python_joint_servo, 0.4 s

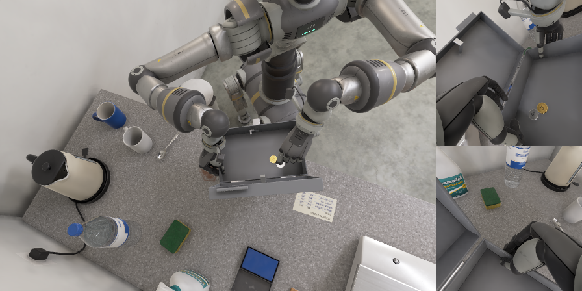R joints 137 94 -110 128 72 -100 146, 473 -422 1059, 45 27 -85, -21 -89 -39, 0, tips 13 33 104, 18 44 106, 3 47 106, -10 46 101, -23 42 91. L joints 111 0 -76 92 73 -71 36, 520 -226 1130, 2 -3 -100, -53 85 -4, 22, tips 14 -15 90, 13 -64 92, 5 -36 62, -8 -34 56, -18 -33 50. Torso joints 215. Camera 710 -380 1861, -37 -2 -93, 36 92 -16
right.servo_j([2.395, 1.637, -1.914, 2.243, 1.259, -1.739, 2.544])
right.gripper.move(0.000)
right.move_thumb(0.013, 0.033, 0.104)
right.move_index(0.018, 0.044, 0.106)
right.move_middle(0.003, 0.047, 0.106)
right.move_ring(-0.010, 0.046, 0.101)
right.move_little(-0.023, 0.042, 0.091)
left.servo_j([1.933, 0.007, -1.327, 1.611, 1.276, -1.246, 0.634])
left.gripper.move(0.022)
left.move_thumb(0.014, -0.015, 0.090)
left.move_index(0.013, -0.064, 0.092)
left.move_middle(0.005, -0.036, 0.062)
left.move_ring(-0.008, -0.034, 0.056)
left.move_little(-0.018, -0.033, 0.050)
torso.move(0.215)

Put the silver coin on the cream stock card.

right.servo_j([2.403, 1.658, -1.905, 2.236, 1.289, -1.718, 2.532])
right.move_thumb(0.020, 0.069, 0.082)
right.move_index(0.015, 0.021, 0.092)
right.move_middle(0.005, 0.028, 0.094)
right.move_ring(-0.010, 0.043, 0.100)
right.move_little(-0.022, 0.036, 0.089)
left.servo_j([1.950, -0.045, -1.413, 1.577, 1.244, -1.226, 0.747])
left.move_middle(0.005, -0.036, 0.063)
left.move_ring(-0.008, -0.034, 0.055)
torso.move(0.216)
